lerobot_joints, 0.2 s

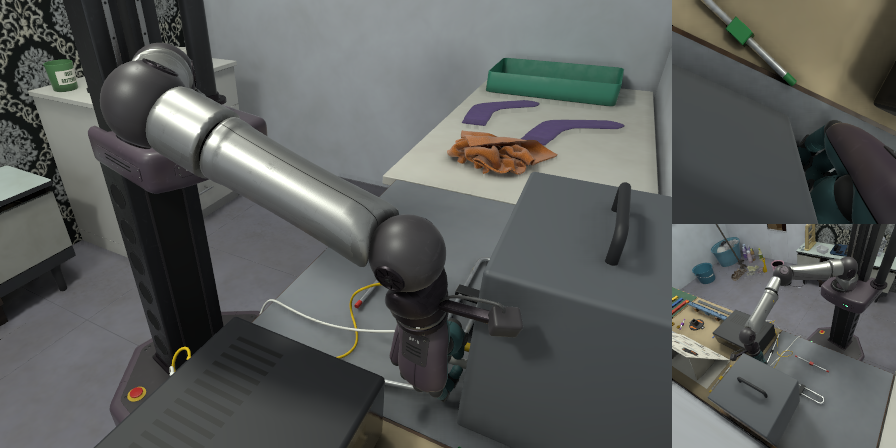R joints 31 82 60 51 133 -65 -83, 712 3 44, 4 81 -59, 6 -59 -81, 0, tips 13 37 105, 19 56 108, 6 45 63, -10 43 56, -22 42 51. Torso joints 660. Base. Camera 899 -424 522, -59 62 -52, 73 69 -2
{"j1.pos": 30.9, "j2.pos": 82.3, "j3.pos": 60.2, "j4.pos": 50.9, "j5.pos": 132.9, "j6.pos": -65.4, "j7.pos": -83.2, "grip.pos": 0, "thumb_x.pos": 12.7, "thumb_y.pos": 37.1, "thumb_z.pos": 105.0, "index_x.pos": 18.6, "index_y.pos": 56.2, "index_z.pos": 108.2, "middle_x.pos": 6.5, "middle_y.pos": 44.7, "middle_z.pos": 63.1, "ring_x.pos": -9.9, "ring_y.pos": 43.0, "ring_z.pos": 55.8, "little_x.pos": -21.8, "little_y.pos": 41.6, "little_z.pos": 50.9, "t1.pos": 659.8, "forward.pos": 0.0, "left.pos": 0.0, "turn_left.pos": 0.0}

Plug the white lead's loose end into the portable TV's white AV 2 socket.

{"j1.pos": 31.6, "j2.pos": 81.9, "j3.pos": 60.3, "j4.pos": 52.5, "j5.pos": 132.7, "j6.pos": -64.6, "j7.pos": -83.1, "grip.pos": 0, "thumb_x.pos": 20.5, "thumb_y.pos": 58.4, "thumb_z.pos": 90.5, "index_x.pos": 23.8, "index_y.pos": 34.6, "index_z.pos": 91.6, "middle_x.pos": 6.5, "middle_y.pos": 44.7, "middle_z.pos": 63.2, "ring_x.pos": -10.0, "ring_y.pos": 43.1, "ring_z.pos": 55.5, "little_x.pos": -21.4, "little_y.pos": 41.6, "little_z.pos": 50.9, "t1.pos": 659.8, "forward.pos": 0.1, "left.pos": 0.0, "turn_left.pos": 0.0}
